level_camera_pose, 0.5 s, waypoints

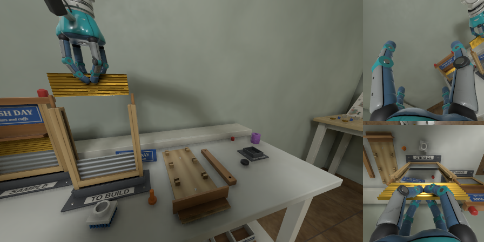R -220 -11 313, 0 100 0, -88 0 47, 7, tips 0 -10 122, 11 0 122, 0 10 123, -10 0 122. L -443 -215 -19, -23 7 97, 97 -8 23, 126, tips 0 73 123, 73 0 123, 0 -73 123, -73 0 123. Base. Head -34 17. Camera 318, 0 30 96, 100 0 0
R445497328500600500412500547007t500500500i500500500m500500500r500500500 L389446245477507597597492523126t500500500i500500500m500500500r500500500 B500500500 E500500

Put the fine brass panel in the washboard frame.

R445528328500600500412500547000t500515490i478500485m500478484r523500484
